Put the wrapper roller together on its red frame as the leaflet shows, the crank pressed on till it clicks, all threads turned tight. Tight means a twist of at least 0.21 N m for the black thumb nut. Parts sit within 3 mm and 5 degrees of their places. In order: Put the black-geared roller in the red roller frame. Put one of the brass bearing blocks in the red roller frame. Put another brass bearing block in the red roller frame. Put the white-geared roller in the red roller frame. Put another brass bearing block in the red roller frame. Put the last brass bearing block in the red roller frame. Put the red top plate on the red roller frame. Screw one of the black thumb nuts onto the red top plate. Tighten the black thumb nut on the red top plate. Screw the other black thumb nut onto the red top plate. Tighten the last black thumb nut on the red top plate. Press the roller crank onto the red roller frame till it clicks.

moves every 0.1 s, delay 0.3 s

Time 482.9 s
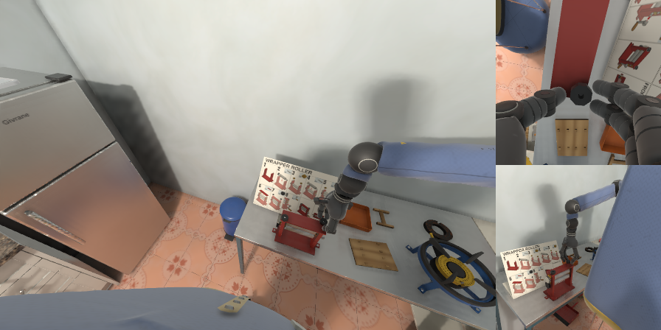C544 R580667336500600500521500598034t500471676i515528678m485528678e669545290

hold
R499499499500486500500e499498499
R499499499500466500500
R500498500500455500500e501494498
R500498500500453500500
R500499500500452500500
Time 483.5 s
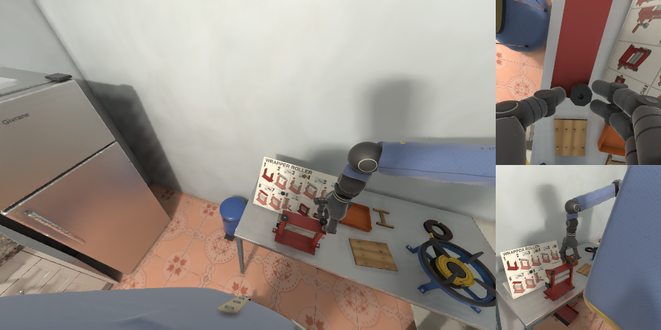C544 R580666336500600500505500600034t500471676i515528678m485528678e669543290

R500499500500452500500e501495498
R500498501500452500500
R499499500500452500500e499494500
R498499500500453500500
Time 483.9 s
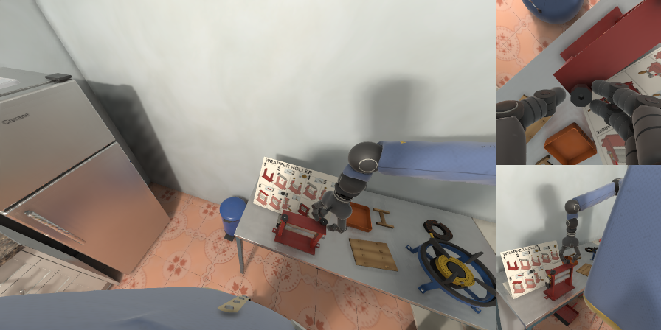C544 R581667336500600500438500578034t500471676i515528678m485528678e669541290

R498498501500453500500
R499499500500452500500e499494500
R499499500500452500500
R498498501500452500500
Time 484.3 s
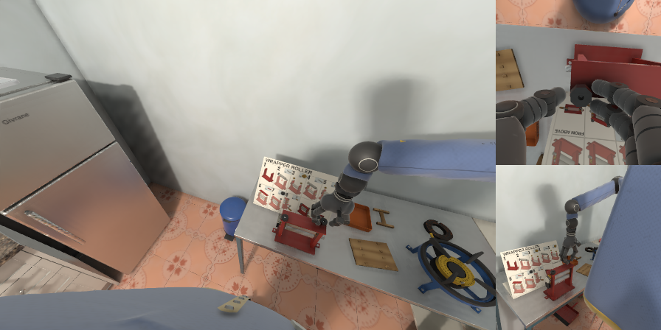C544 R581667337500600500403500526034t500471676i515528678m485528678e668539291

R497498501500452500500e499494501
R497499500500453500500
R498499500500453500500e498494501
R498499500500452500500
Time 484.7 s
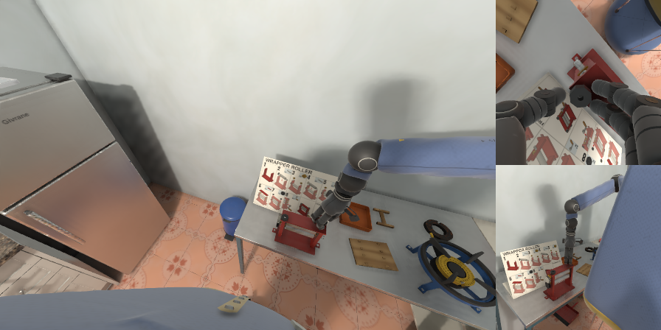C544 R581667337500600499415500447034t500471676i515528678m485528678e666535293

R498498500500452500500e499494500
R497498499500453501500
R497499499500452501500e500494499
R497499499501452500500
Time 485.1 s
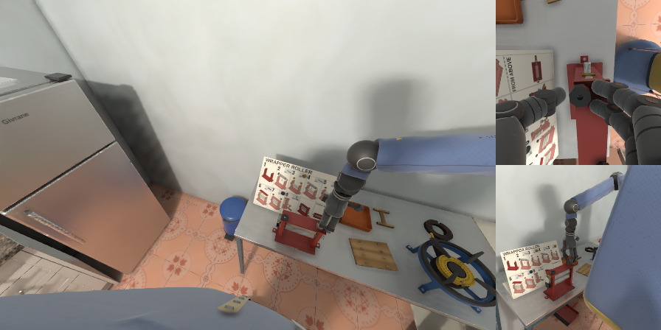C544 R581667337500600499464499407034t500471676i515528678m485528678e665533294

R497499499501452500500e499493500
R497499499500453500500
R498498499500452500500
R499499499500452500500e498493500
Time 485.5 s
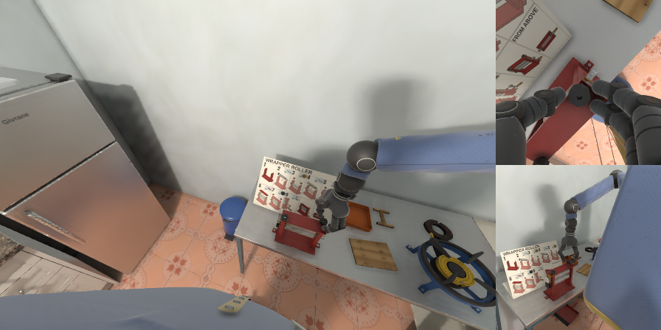C544 R580667337500600500535500406034t500471676i515528678m485528678e664530295

R499499498500453500500
R498498498500452500500
R498498498500453500500e498494500
R498499498500453500500t500504500i500495500m500496500
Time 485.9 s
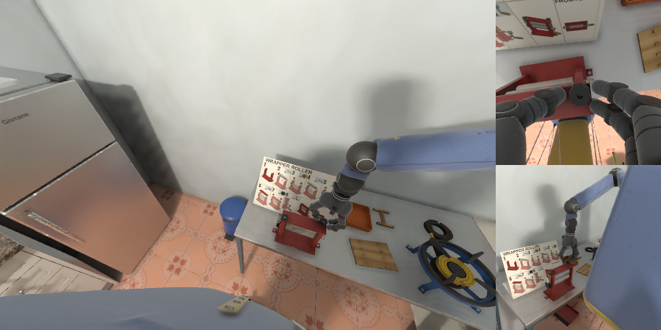C544 R580667337500600500588500453034t500471676i515528678m485528678e662526296

R498499499500452500500t500508500i500493500m500493500e499493500
R499499499500454500500t500509497i500493498m500494498
R500498499500471500500t500504500i500501500m500496500
R499498499500490500500t500500501i500499500m500501500
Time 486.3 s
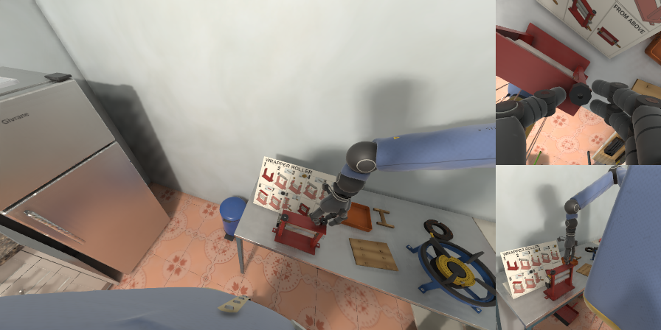C544 R579667336500600500595500533031t500473676i515526678m485526678e660522297

Rt500512496i500490497m500491498
R499499499500500500500t500524489i500480493m500482493
Rt500522490i500482494m500483494
R498498500500502500500t500521491i500482494
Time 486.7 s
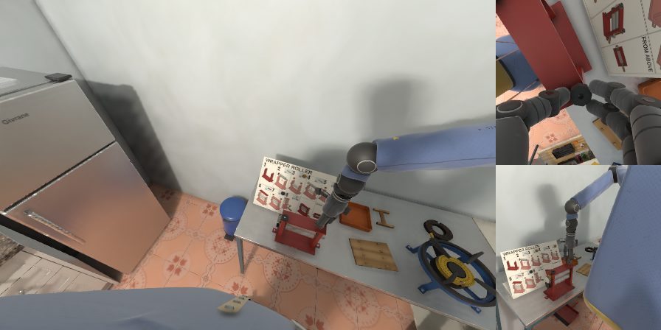C544 R580667336500600500577500563023t500477677i515524678m485523678e660521297

R498498500500518500500t500524489i500480493m500483494
R498498500500537500500e505506496
R498498501500546500500t500527487i500478491m500481492
R499499501500548500500t500530485i500476490m500478491e505508496
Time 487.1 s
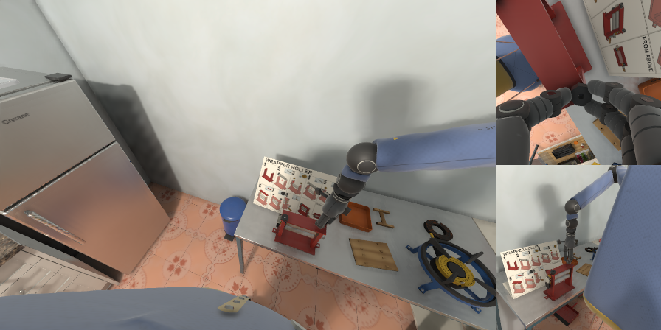C544 R580667336500600500578500563018t500480675i515521677m485520677e660521297

R499499501500548500500
R499498501500548499500
R500498500500548499500m500479492e504508497
R500499500500548500500
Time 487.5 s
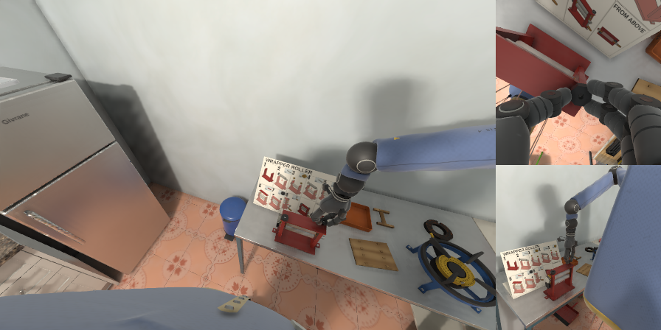C544 R579667337500600500600500504017t500480675i515520677m485519676e661524296

R500499500500548500500e506508495
R501499500500547500500
R501499499500547500500
R501499499500548499500e504508496
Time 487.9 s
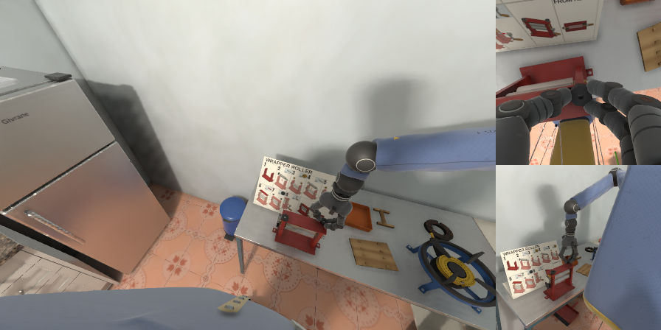C544 R580667337500600500571500429017t500480675i515520677m485519677e663528295

R501499499500547499500
R501499498500547499500
R501499498500548500500e506508494
R501499498500548500500
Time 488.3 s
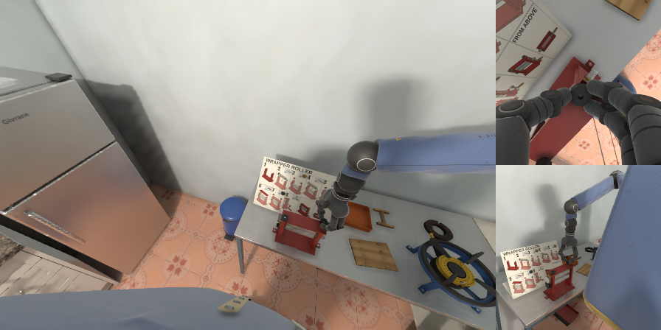C544 R580667338500600500515500401017t500480675i515520677m485519677e664531294

R500499497500548499500e503507497
R500499497500548499500
R500499497500548500500e505508494
R500499496500547500500
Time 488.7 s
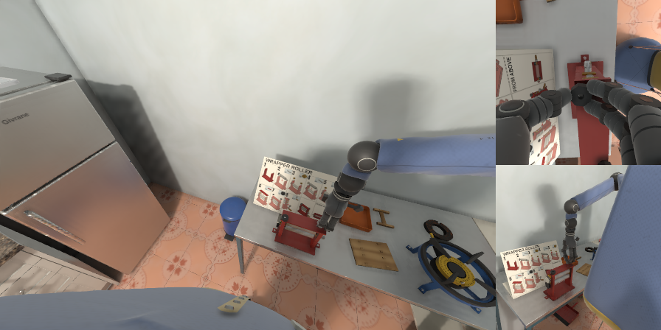C544 R581667338500600500439500421017t500480675i515520677m485519677e666535293

R499499496500547499500
R499499496499548499500e502507498
R498499497499548500500e504505496
R498499497500547500500
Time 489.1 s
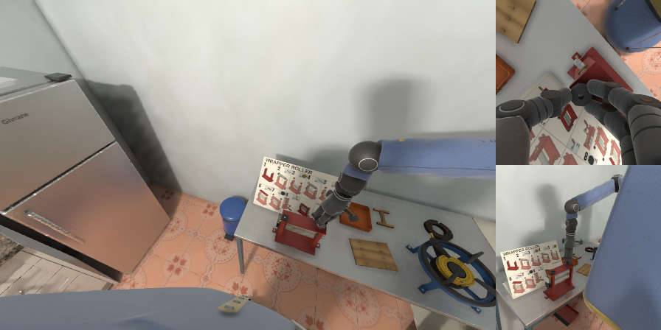C544 R581667337500600500402500482017t500480675i515520677m485519677e668538291

R498499497500547499500
R497499497500548499500e501506499
R497499497500548499500
R497499498499547500500
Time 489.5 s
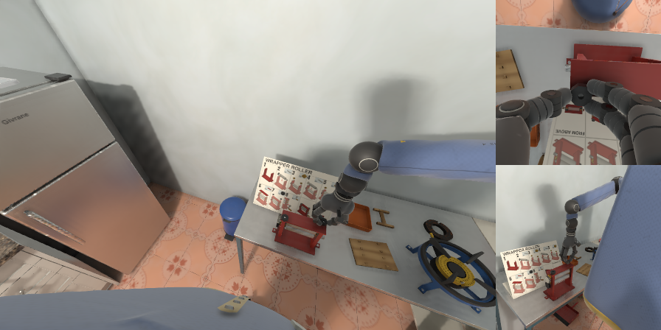C544 R581667337500600500415500552017t500480675i515521677m485519677e668541290

R497499498499547500500t500518492i500485495m500487495e503506497
R497498499500548500500t500503499i500497499m500498499
R497499499500543499500t500499500i500501500m500501500
R498499499500525499500t500498500i500502500m500502500
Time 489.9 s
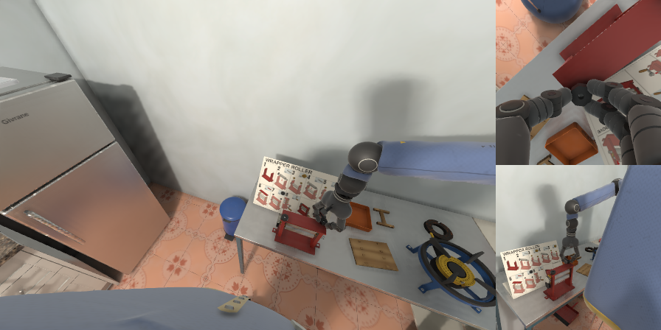C544 R581667336500600500462500593017t500480675i515521677m485519677e669543290

R498499499500508500500t500497500i500503500m500503500
Rt500495500i500505500m500505500
Rt500494500i500505500m500506500
Ri500505500m500506501
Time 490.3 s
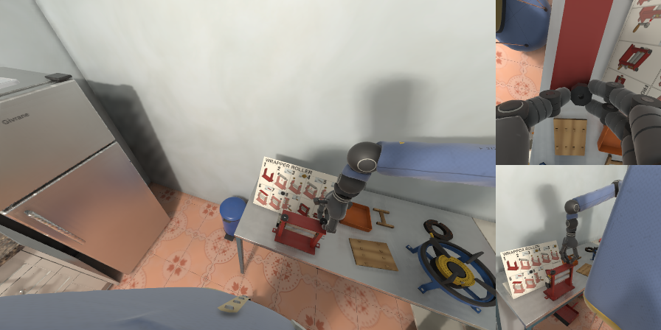C544 R580667336500600500519500598022t500478676i515523678m485521677e669545290

R498499500500496500500t500497501i500502501m500503501e499497500
R499498500500478500500
R500498500500460500500i500499500
R500499499500453500500e502496497
